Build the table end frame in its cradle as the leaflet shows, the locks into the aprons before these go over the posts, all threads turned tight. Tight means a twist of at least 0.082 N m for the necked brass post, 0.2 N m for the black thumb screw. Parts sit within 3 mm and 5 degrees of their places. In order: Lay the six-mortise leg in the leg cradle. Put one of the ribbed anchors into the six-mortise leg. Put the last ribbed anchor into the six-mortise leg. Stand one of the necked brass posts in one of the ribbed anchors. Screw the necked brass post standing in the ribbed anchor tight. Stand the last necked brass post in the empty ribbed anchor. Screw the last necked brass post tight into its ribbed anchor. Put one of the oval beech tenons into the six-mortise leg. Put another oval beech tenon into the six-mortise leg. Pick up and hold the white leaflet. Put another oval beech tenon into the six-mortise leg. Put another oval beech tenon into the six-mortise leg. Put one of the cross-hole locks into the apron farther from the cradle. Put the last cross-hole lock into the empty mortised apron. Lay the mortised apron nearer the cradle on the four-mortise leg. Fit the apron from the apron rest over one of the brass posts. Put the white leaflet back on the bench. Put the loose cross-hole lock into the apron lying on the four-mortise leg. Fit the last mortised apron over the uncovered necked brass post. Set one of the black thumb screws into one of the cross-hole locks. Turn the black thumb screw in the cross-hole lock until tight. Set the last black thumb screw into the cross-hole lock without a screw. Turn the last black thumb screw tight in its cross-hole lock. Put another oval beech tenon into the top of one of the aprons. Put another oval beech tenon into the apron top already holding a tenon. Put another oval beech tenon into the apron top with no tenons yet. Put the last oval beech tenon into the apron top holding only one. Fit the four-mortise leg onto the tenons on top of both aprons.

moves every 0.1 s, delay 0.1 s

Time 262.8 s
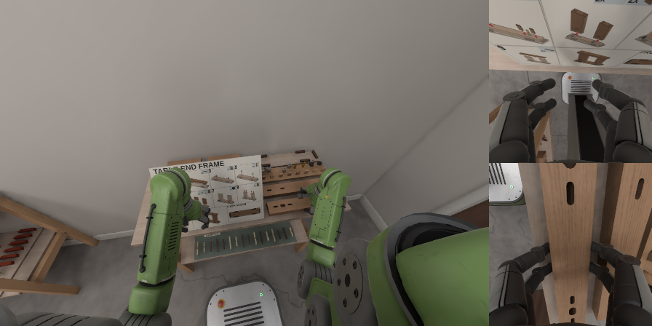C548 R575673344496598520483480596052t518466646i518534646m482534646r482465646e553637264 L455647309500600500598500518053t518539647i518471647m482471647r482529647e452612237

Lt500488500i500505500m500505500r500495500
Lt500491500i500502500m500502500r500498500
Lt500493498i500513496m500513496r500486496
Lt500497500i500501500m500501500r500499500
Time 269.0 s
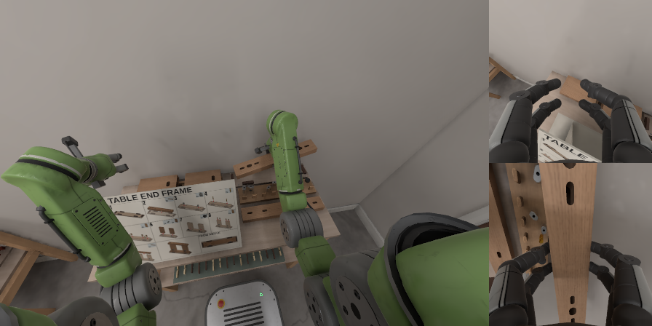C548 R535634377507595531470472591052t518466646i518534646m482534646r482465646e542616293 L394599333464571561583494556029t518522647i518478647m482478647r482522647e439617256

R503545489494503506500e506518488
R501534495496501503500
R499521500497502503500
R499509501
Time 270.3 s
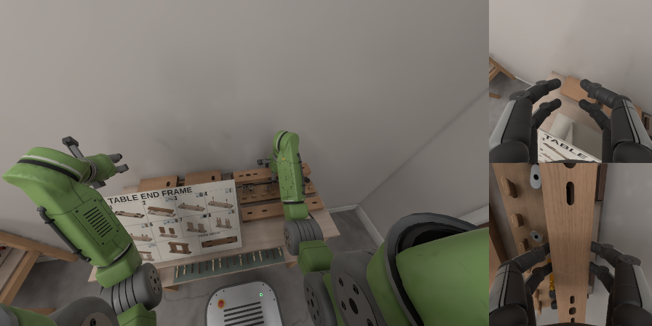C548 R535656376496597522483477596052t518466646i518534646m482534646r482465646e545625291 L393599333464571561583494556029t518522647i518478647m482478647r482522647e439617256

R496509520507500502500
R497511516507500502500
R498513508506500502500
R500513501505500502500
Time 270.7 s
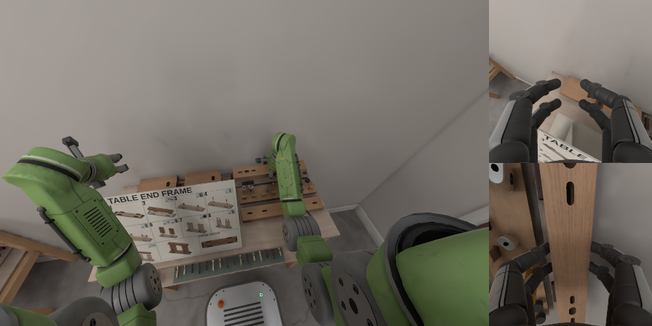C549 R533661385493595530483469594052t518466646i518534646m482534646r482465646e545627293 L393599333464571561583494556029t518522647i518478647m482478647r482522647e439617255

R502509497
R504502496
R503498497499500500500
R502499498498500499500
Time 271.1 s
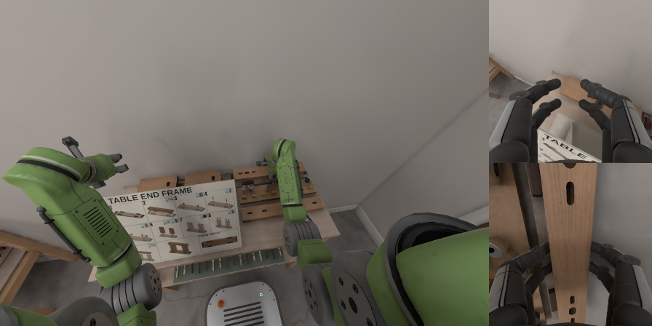C548 R534665385492594534484465592052t518466646i518534646m482534646r482465646e546630291 L393599333464571561583494556029t518522647i518478647m482478647r482522647e439617256

R501501500495500498500
R500504501493500497500
R500506501492500497500
R500506501493500498500
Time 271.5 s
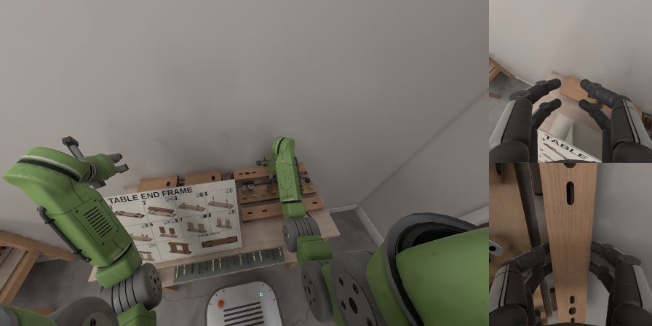C548 R534666385494596528483472594052t518466646i518534646m482534646r482465646e545628294 L394599333464571561583494556029t518522647i518478647m482478647r482522647e439617256

R500505501495500499500
R499503500497500499500
R500501499
R500500499
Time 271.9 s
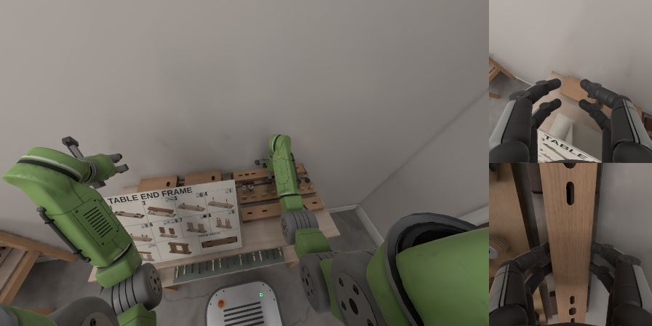C549 R534670386497598520482480596052t518466646i518534646m482534646r482465646e544626298 L393599333464571561583494556029t518522647i518478647m482478647r482522647e439617255

hold
R500499499500500500500
hold
hold
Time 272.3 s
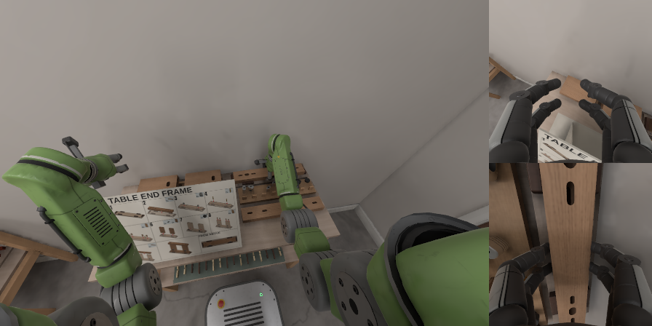C548 R534670386497598519482480596052t518466646i518534646m482534646r482465646e544625299 L393599333464571561583494556029t518522647i518478647m482478647r482522647e439617256

R500501499t500524493i500466489m500466489r500534489
Rt500508499i500488498m500488498r500512498
Rt500499500i500500501m500500501r500500501
Rt500499500i500501500m500501500r500499500
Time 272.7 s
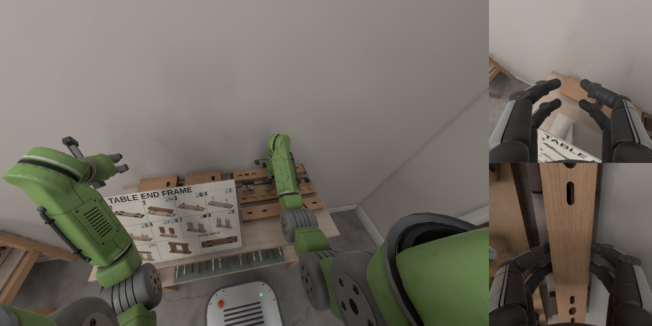C548 R534670386497598519482481596054t518465646i518535646m482535646r482465646e544625300 L393599333464571561583494556029t518522647i518478647m482478647r482522647e439617256

Rt500498500i500501500m500501500r500499500
Rt500498500i500502500m500502500r500499500
Rt500497500i500502500m500502500r500498500
Rt500498500r500498500
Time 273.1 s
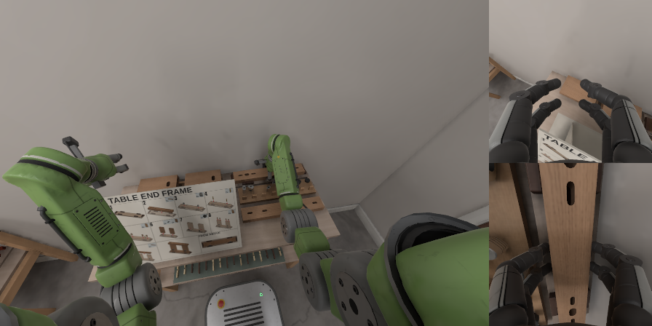C548 R534670386497598519482480596059t518462646i518537647m482537647r482462646e544626299 L393599333464571561583494556029t518522647i518478647m482478647r482522647e439617256

R500498499t500499500r500498500
R500493499
R500486499i500501500m500501500
R501479499
R501476499m500501500
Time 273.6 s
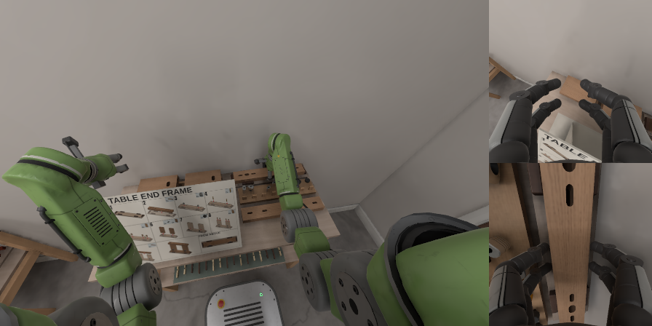C548 R534668386497598519482480596062t518461646i518538647m482538647r482461646e544625299 L393599333464571561583494556029t518522647i518478647m482478647r482522647e439617256

R500483499i500501500m500501500
hold
hold
hold
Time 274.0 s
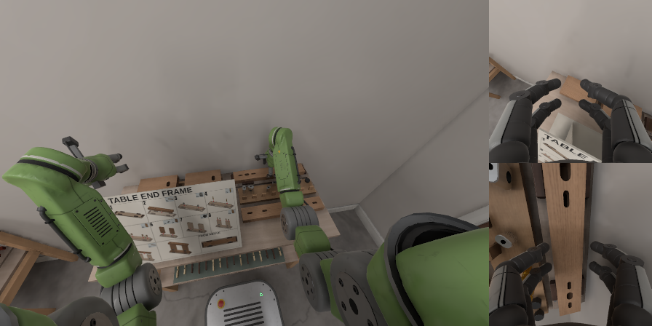C548 R534661386497598520482480596063t518461646i518539647m482539647r482460646e544623301 L393599333464571561583494556029t518522647i518478647m482478647r482522647e439617256

hold
hold
R501499499
R502499499
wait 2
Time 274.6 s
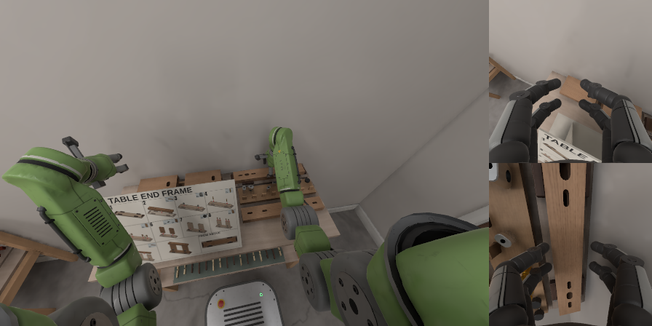C548 R534661386497598519482480596063t518461646i518539647m482539647r482460646e544623301 L393599333464571561583494556029t518522647i518478647m482478647r482522647e439617256

hold
R496492490500499496500t500505500i500494500m500494500r500506500
R489486479500498491500t500511500i500489500m500489500r500511500
R475484469497499487500t500512500i500488500m500488500r500512500
R464487463493500486500t500512500i500488500m500488500r500512500
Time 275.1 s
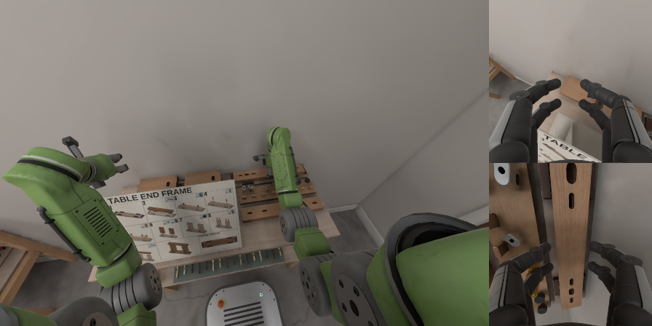C549 R532659382502598520480481596054t518465646i518535647m482535647r482465647e542623298 L393599333464571561583494556029t518522647i518478647m482478647r482522647e439617255

R461494461493499484500t500511500i500489500m500489500r500512500
R466503462495498484500t500507498i500489497m500489497r500511497
R477509471494502491500t500501500i500498500m500498500r500501500
R487510482492507499500t500501500i500497499m500497499r500502499e494490501 Le500501501
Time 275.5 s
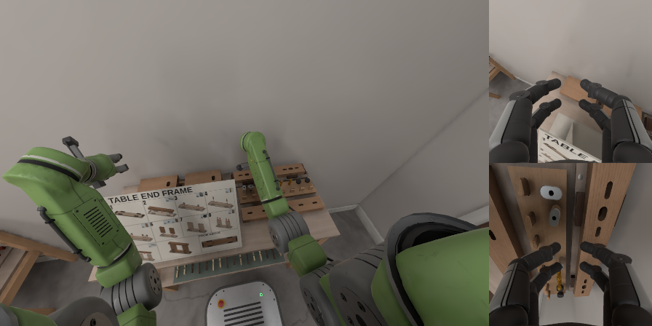C548 R519656367523597513476493597026t518479646i518521646m482521646r482479646e533621292 L394599333464571561583494556029t518522647i518478647m482478647r482522647e440617256

R495506492494507502500t500511497i500484495m500484495r500516495e498490505 Le500502501
Rt500500501i500500501m500499501r500500501
R501501498499500501500t500504499i500494499m500494499r500505499
Rt500495502i500508503m500508503r500492503
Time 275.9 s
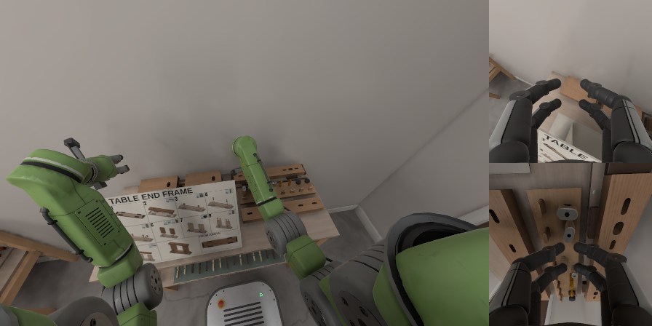C548 R516660362524597504483500599010t518485644i518511644m482511644r482488643e531619292 L393600333464571561583494556029t518522647i518478647m482478647r482522647e439618256

hold
R500498500500498500500
R501495501499490501500r500498501
R501491503497480502500
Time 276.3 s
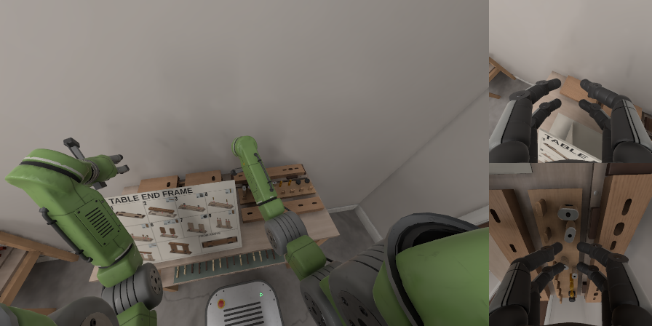C548 R516660363524597504482500598022t518481646i518518646m482518646r482481646e532619292 L393600333464571561583494556029t518522647i518478647m482478647r482522647e439618256

R502488504493470505500m500501500
R501486504490462508500
R501486504490458510500
R502487504491457509500
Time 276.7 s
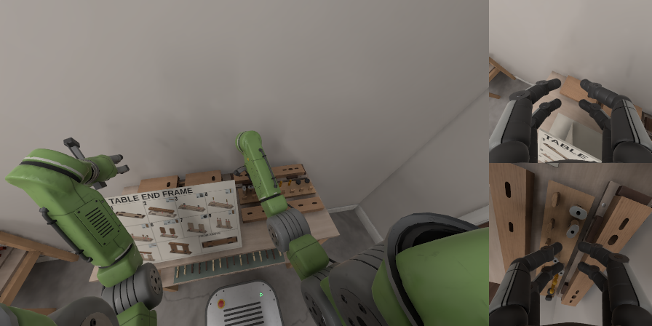C548 R515656364516599503445506583023t518480646i518519646m482519647r482480647e533615293 L393600333464571561583494556029t518522647i518478647m482478647r482522647e439618256

R503490505495455506500
R502493505498454504500
R502497505500456503500
R503498504500459503500
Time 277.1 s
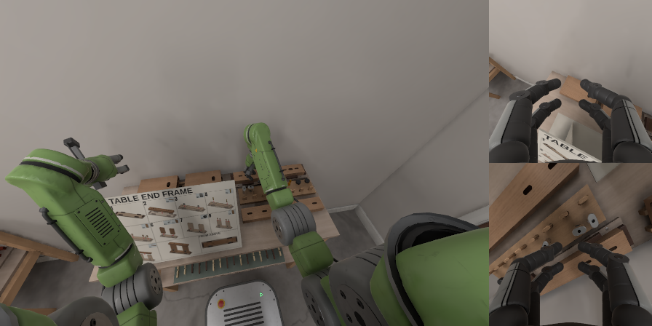C548 R516652366505600501406505533023t518480646i518519646m482519646r482480647e535610295 L393600333464571561583494556029t518522647i518478647m482478647r482522647e439618256

R503500502499467503500
R502501499498477503500
R502502499499488502500
hold
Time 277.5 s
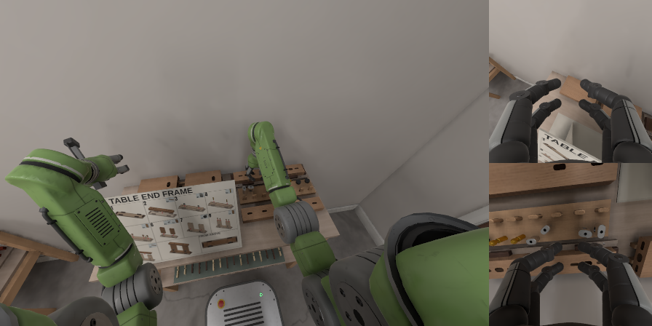C548 R516652368500600501401500486023t518480646i518519646m482519646r482480647e537608295 L393600333464571561583494556029t518522647i518478647m482478647r482522647e439618256

R500499499500500500500
R500499498
R501498499500499500500
R504496500500491503500
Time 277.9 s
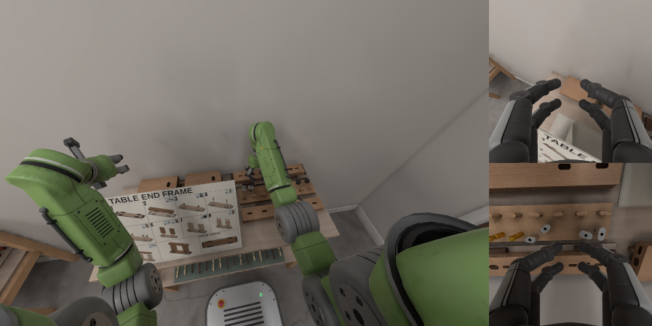C548 R516652368500600500402500483023t518480646i518519646m482519646r482480647e537608295 L393600333464571561583494556029t518522647i518478647m482478647r482522647e439618256

R508493501500480506500
R513495502500468509500
R517499502502460511500
R521503502504456512500
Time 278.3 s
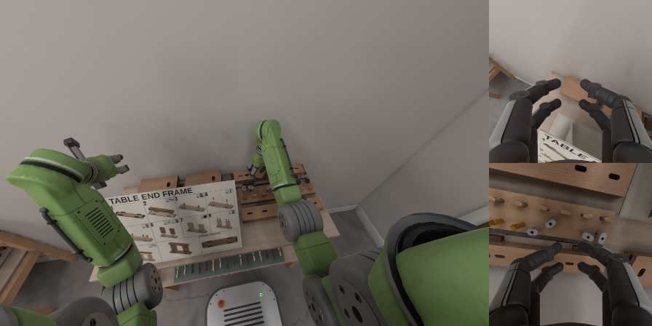C548 R519651368493600499410493458023t518480646i518519646m482519646r482480647e540606296 L394600333464571561583494556029t518522647i518478647m482478647r482522647e439618256

R523506501505454511500
R524507499507454511500
R523509498509455512500
R521510497510457513500
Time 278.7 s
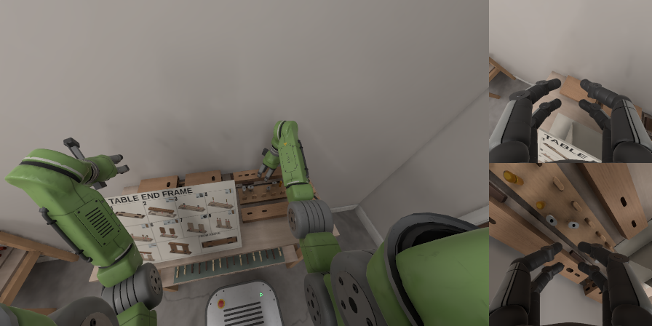C548 R527653369478597495455485412023t518480646i518519646m482519646r482480647e546605296 L393600333464571561583494556029t518522647i518478647m482478647r482522647e439618256

R518511496511460512500
R514511496510468509500
R509511496507478506500
R504507497504489503500
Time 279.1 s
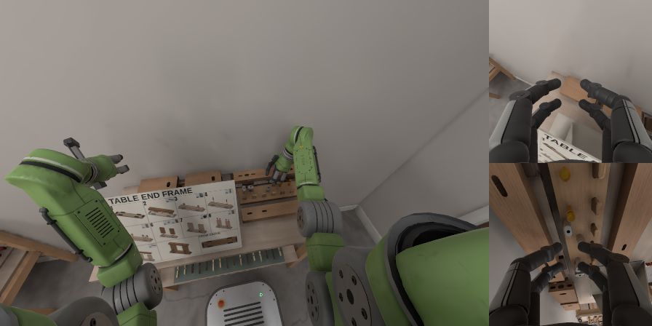C548 R534657368465593492511496401023t518480646i518519646m482519646r482480647e551605296 L393600333464571561583494556029t518522647i518478647m482478647r482522647e439618256

hold
R500500499
hold
R500500499
R500504499
